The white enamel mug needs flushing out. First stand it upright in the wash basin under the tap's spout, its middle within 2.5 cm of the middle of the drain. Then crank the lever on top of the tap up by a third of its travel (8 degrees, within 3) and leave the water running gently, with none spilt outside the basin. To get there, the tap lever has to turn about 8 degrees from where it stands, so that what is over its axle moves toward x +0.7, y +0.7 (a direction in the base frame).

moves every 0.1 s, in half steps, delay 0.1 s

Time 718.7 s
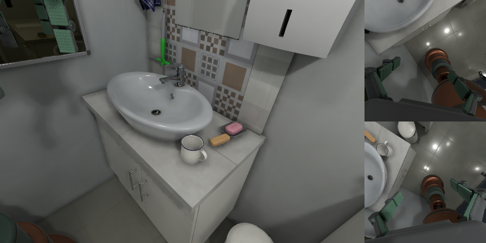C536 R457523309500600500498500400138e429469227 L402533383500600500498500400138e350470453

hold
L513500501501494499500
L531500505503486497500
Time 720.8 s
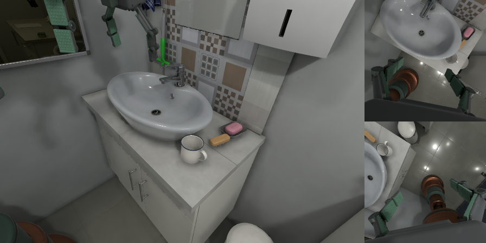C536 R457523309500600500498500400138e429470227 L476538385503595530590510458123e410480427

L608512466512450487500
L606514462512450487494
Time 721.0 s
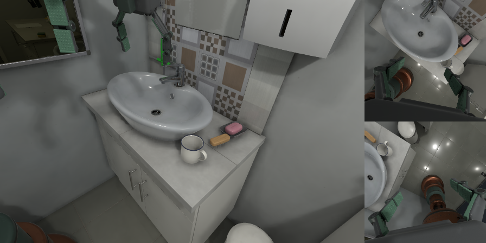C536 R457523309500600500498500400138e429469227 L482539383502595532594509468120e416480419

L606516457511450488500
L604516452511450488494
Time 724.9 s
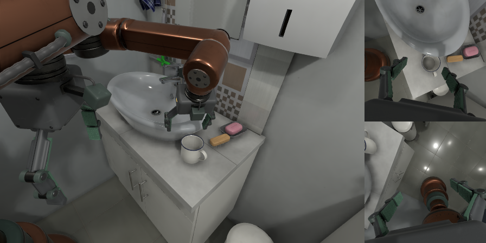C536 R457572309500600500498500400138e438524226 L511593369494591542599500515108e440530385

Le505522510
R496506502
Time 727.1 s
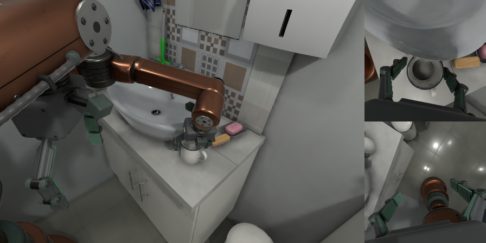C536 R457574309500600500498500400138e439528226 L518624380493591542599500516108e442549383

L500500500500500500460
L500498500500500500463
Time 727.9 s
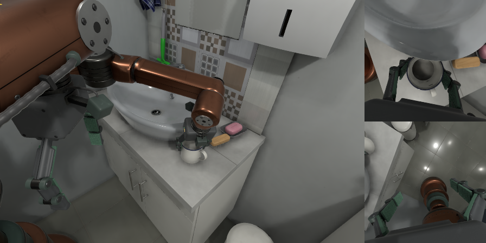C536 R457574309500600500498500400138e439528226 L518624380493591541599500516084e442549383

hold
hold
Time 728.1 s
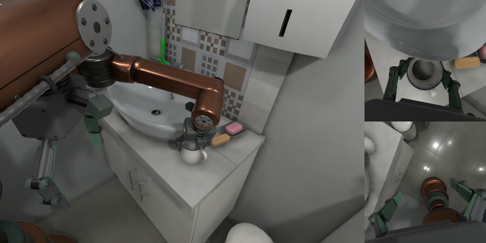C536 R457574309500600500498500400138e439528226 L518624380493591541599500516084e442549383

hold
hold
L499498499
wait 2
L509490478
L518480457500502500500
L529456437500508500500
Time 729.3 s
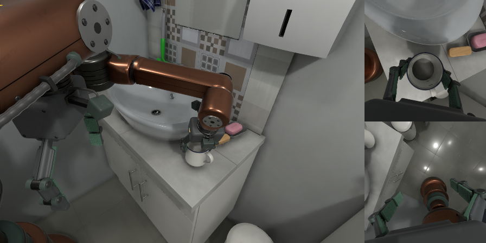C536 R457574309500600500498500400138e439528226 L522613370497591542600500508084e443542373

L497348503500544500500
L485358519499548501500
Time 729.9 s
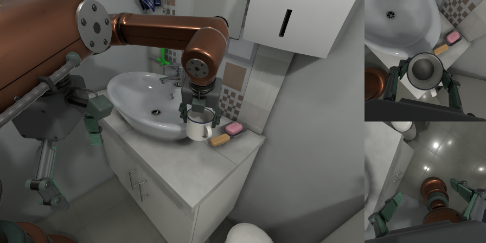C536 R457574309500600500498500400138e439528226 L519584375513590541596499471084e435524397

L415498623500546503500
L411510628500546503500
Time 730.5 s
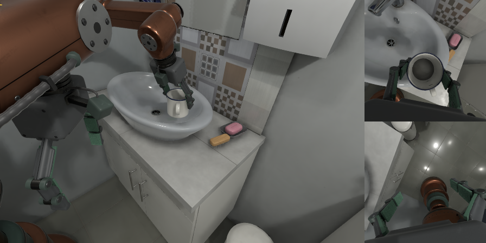C536 R457574309500600500498500400138e439528226 L500584403527590533579499438084e408523433

L450508571501524501500
L469504542501514501500
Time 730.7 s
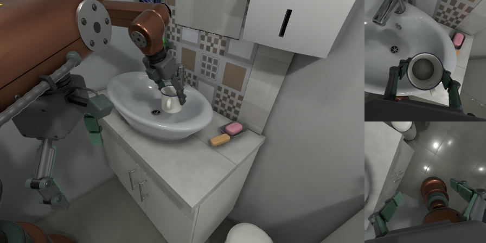C536 R457574309500600500498500400138e439528226 L494585412530590530572499430084e401523438

hold
hold
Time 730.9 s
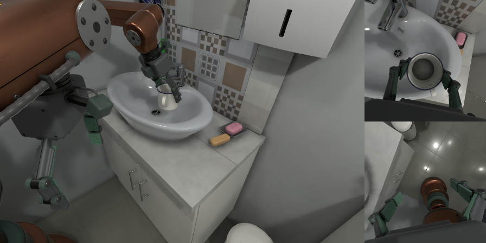C536 R457574309500600500498500400138e439528226 L493586415531590529569500428084e398523440

hold
L499498501
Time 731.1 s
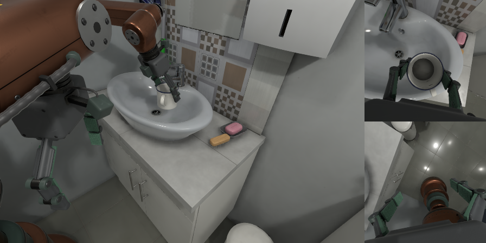C536 R457574309500600500498500400138e439528226 L492586415531591529569500428084e398523440

hold
hold
hold
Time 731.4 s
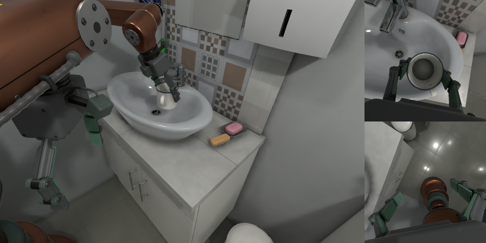C536 R457574309500600500498500400138e439528226 L492586415531591530569500428084e398523440

L486512517
L473530538
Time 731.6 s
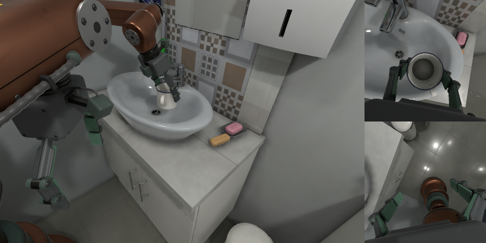C536 R457574309500600500498500400138e439528226 L492586415531591530569500428084e398523441

L454552567
L441566587
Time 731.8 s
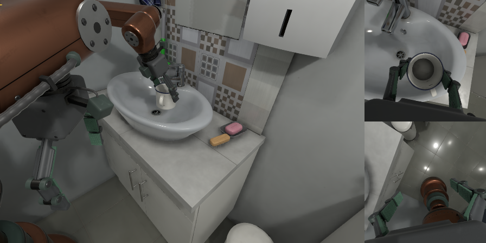C536 R457574309500600500498500400138e439528226 L490589419531590530569500428084e394524443

L436576601
L434580606
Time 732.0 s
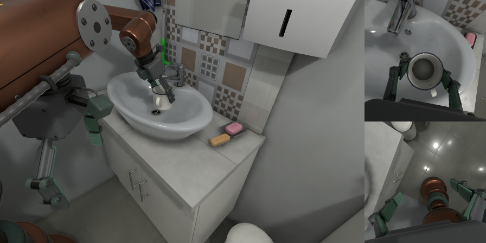C536 R457574309500600500498500400138e439528226 L485595427531590530569500428084e388525446

L447580607499500501500
L461576603
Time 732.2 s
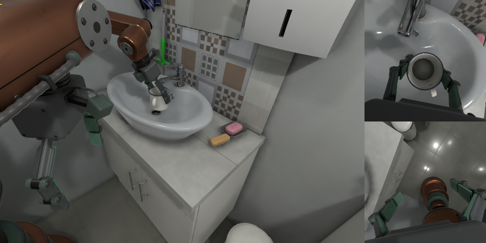C536 R457574309500600500498500400138e439528226 L480601435531591529569500428084e381526449

L482570595
L499566581
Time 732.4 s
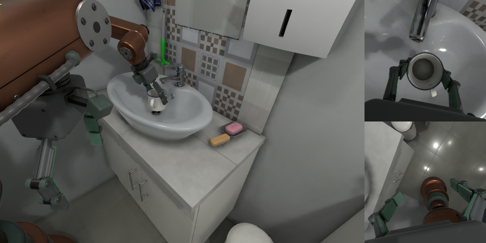C536 R457574309500600500498500400138e439528226 L478607443530591529569500428084e378527451

L505560556e504510501
L507552531
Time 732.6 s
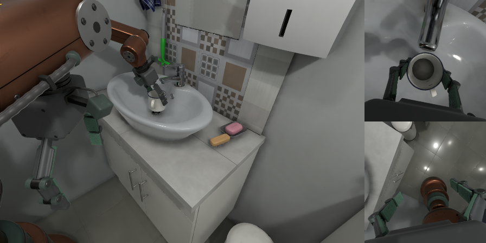C536 R457574309500600500498500400138e439528226 L479612448530591529569500428084e378528451

L502534513
L500518503
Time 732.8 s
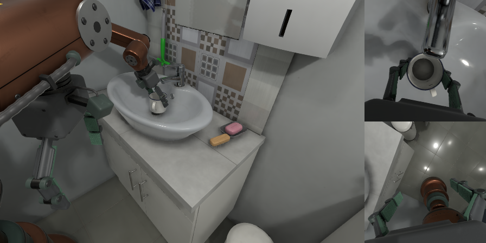C536 R457574309500600500498500400138e439528226 L479616450530591529569500428084e379528451

hold
hold
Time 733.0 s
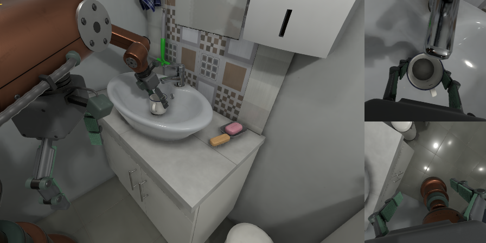C536 R457574309500600500498500400138e439528226 L479617450530591529569500428084e379528451

hold
hold
hold
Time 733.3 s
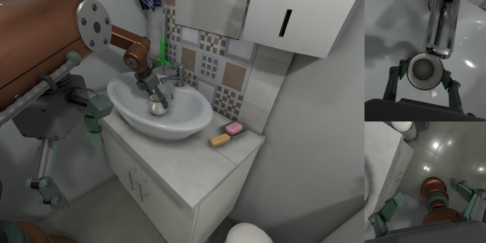C536 R457574309500600500498500400138e439528226 L479617450530591529569500428084e379529451

L499502499
L500506500
L500512500
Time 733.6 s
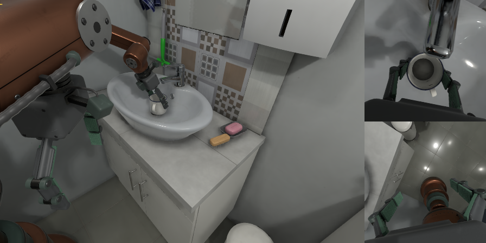C536 R457574309500600500498500400138e439528226 L479617450530591529569500428084e379529451

L500514500
L499514499
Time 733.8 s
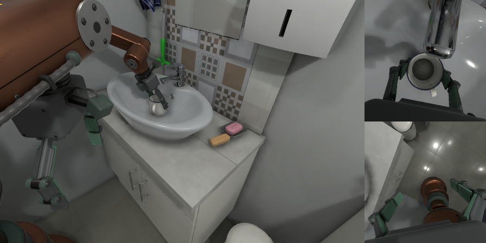C536 R457574309500600500498500400138e439528226 L479619450530591529569500428084e380529451

L499514499
L499498499
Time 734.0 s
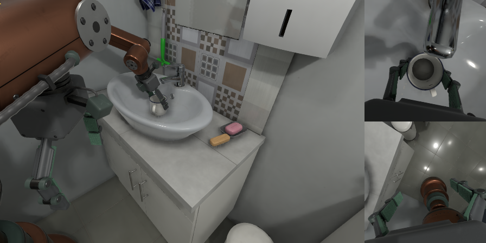C536 R457574309500600500498500400138e439528226 L479619450530591529569500428084e380529451

hold
hold
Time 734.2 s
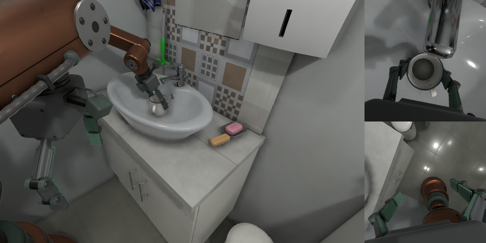C536 R457574309500600500498500400138e439528226 L479619450530591529569500428084e380529451

hold
hold
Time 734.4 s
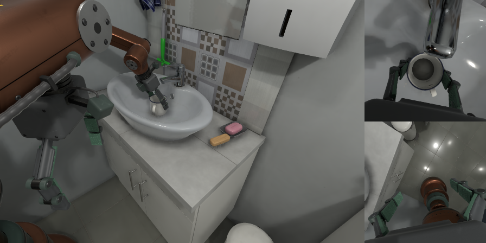C536 R457574309500600500498500400138e439528226 L479619450530591529569500428084e380529451

hold
L499498499500500500519
hold
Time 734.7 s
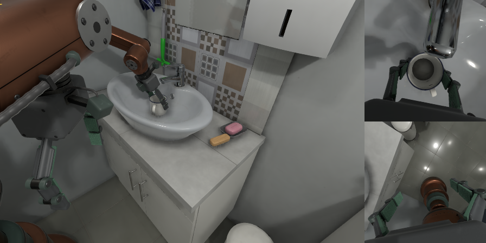C536 R457574309500600500498500400138e439528226 L479619450530591529569500428085e380529451

hold
hold
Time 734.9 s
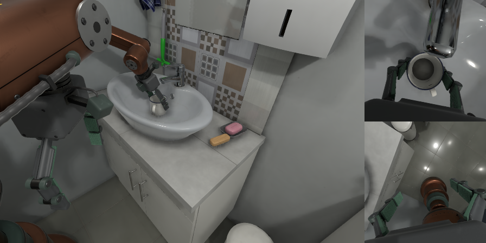C536 R457574309500600500498500400138e439528226 L479618450530591529569500428099e379529451

L500500500
hold
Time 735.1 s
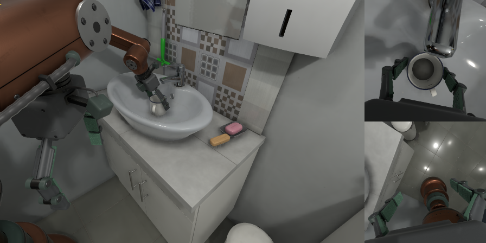C536 R457574309500600500498500400138e439528226 L479618450530591529569500428104e379529451

L497494497
L491474492
L482448484
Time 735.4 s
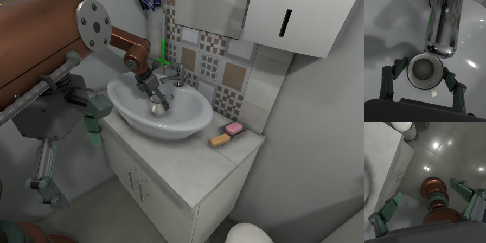C536 R457574309500600500498500400138e439528226 L479618450530591529569500428104e379529451

L474416473
L466392469501500499492
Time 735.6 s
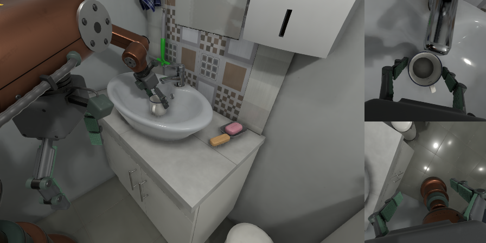C536 R457574309500600500498500400138e439528226 L477613448530591529569500428104e377527451

L468376470503500497500
L477366478504500496477
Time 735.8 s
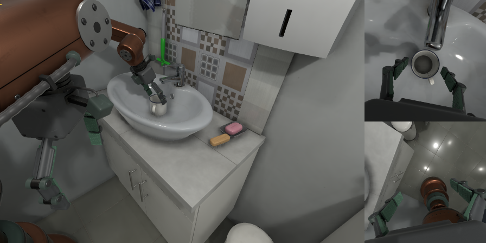C536 R457574309500600500498500400138e439528226 L475604446531590530569500428096e373524452

L488362489507500493500
L500360500510500493477
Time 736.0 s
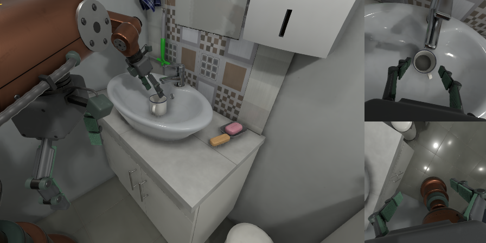C536 R457574309500600500498500400138e439528226 L473593444533589531569499428080e370522452

L513360515512498490500
L525366526512498490486
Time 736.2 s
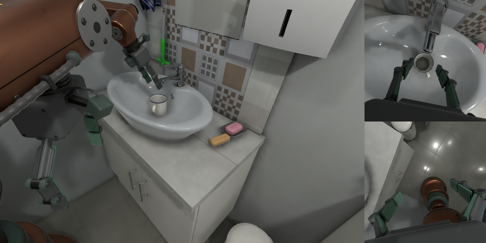C536 R457574309500600500498500400138e439528226 L474583445535588533569500428065e369521452

L537378537511498488500
L543396542511500488494
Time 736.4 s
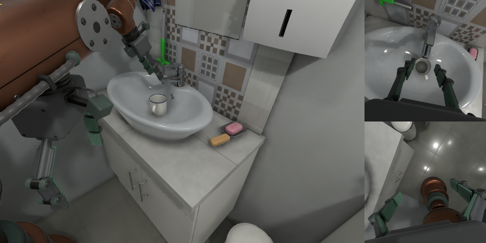C536 R457574309500600500498500400138e439528226 L477571448538585536570500428057e369520451

L540422537510500490500
L532446530
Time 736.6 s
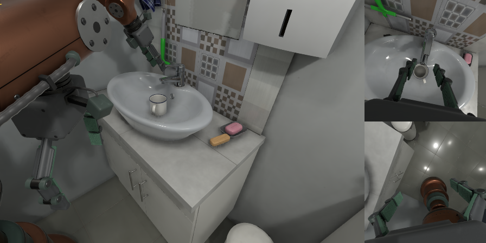C536 R457574309500600500498500400138e439528226 L479566451540584538569500428056e370519451

L519470518
hold
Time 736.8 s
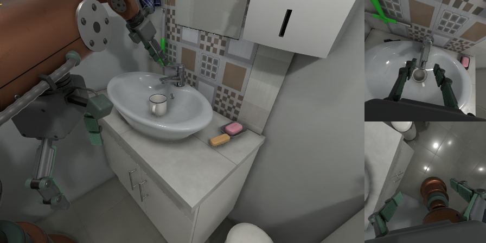C536 R457574309500600500498500400138e439528226 L482562453541583539570500428056e372519450

hold
hold
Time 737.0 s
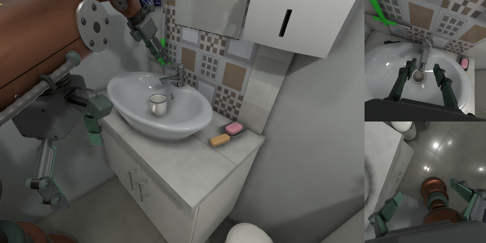C536 R457574309500600500498500400138e439528226 L482562453541582539570500428056e372519450

hold
L506512505501500499494
L512524514501500499486
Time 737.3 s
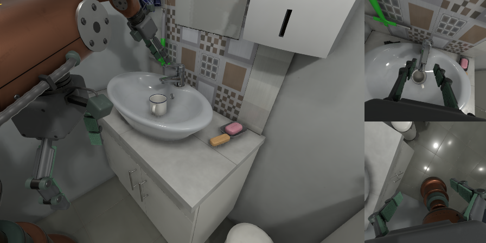C536 R457574309500600500498500400138e439528226 L482562453541582539570500428054e372519450

L519540523e507502498
L524548527501500499490
